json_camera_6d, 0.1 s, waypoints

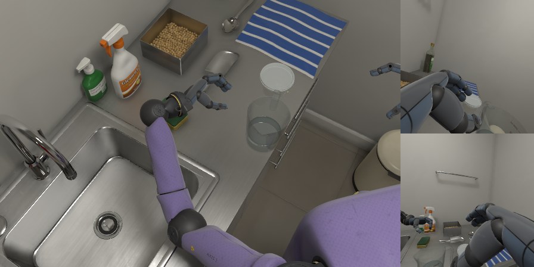R 423 -93 924, -75 27 60, -29 -95 7, 83, tips 17 -11 104, 26 92 107, 7 92 107. L 63 -99 1076, 88 26 39, -14 94 -31, 38, tips 17 -14 105, 26 -67 107, 7 -67 107. Camera 1998, 0 -49 -87
{"right": {"position": [0.423, -0.093, 0.924], "rotation": [-0.595, 0.124, -0.794, -0.292, -0.954, 0.069], "gripper": 0.083, "thumb": [0.017, -0.011, 0.104], "index": [0.026, 0.092, 0.107], "middle": [0.007, 0.092, 0.107]}, "left": {"position": [0.063, -0.099, 1.076], "rotation": [0.451, -0.220, -0.865, -0.138, 0.940, -0.312], "gripper": 0.038, "thumb": [0.017, -0.014, 0.105], "index": [0.026, -0.067, 0.107], "middle": [0.007, -0.067, 0.107]}}

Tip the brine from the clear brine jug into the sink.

{"right": {"position": [0.423, -0.093, 0.924], "rotation": [-0.594, 0.125, -0.795, -0.292, -0.954, 0.068], "gripper": 0.083, "thumb": [0.017, -0.011, 0.104], "index": [0.026, 0.092, 0.107], "middle": [0.007, 0.092, 0.107]}, "left": {"position": [0.101, -0.118, 1.102], "rotation": [0.554, -0.165, -0.816, -0.238, 0.908, -0.346], "gripper": 0.038, "thumb": [0.017, -0.013, 0.105], "index": [0.026, -0.067, 0.106], "middle": [0.007, -0.067, 0.106]}}
